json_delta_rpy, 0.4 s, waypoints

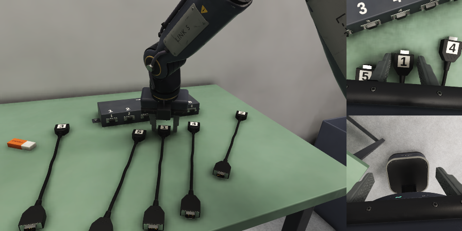R 445 5 222, 0 0 -100, 0 -100 0, 110. L 356 645 19, 35 14 -92, 37 -93 0, 46. Camera -190 401 346, 83 34 -44, 40 -92 5

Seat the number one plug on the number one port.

{"right": {"position": {"x": -0.1, "y": 0.1, "z": 0.0}, "rotation": {"roll": 0.1, "pitch": -0.1, "yaw": 0.0}}, "left": {"position": {"x": -0.7, "y": 0.2, "z": -2.3}, "rotation": {"roll": -0.1, "pitch": 0.1, "yaw": 0.5}, "grip": 0.20}}
